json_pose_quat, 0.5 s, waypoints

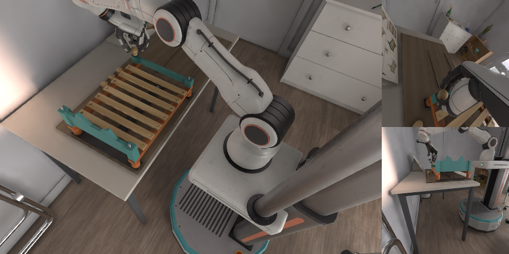R 722 -172 939, 0 1 -100, -63 -78 -1, 32, tips 20 39 177, 34 91 178, 9 93 178, -14 58 83, -31 58 75. Base. Camera 81 421 1617, 24 -48 -84, -83 -55 8
{"arm": {"position": [0.722, -0.172, 0.939], "rotation": [0.005, -0.942, 0.335, 0.000], "gripper": 0.032, "thumb": [0.020, 0.039, 0.177], "index": [0.034, 0.091, 0.178], "middle": [0.009, 0.093, 0.178], "ring": [-0.014, 0.058, 0.083], "little": [-0.031, 0.058, 0.075]}, "base": [0.000, 0.000, 0.000]}

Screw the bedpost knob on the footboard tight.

{"arm": {"rotation": [0.005, -0.996, 0.094, -0.002], "gripper": 0.033, "thumb": [0.021, 0.039, 0.177], "index": [0.034, 0.093, 0.178], "middle": [0.009, 0.094, 0.178], "ring": [-0.014, 0.057, 0.089], "little": [-0.031, 0.057, 0.081]}}
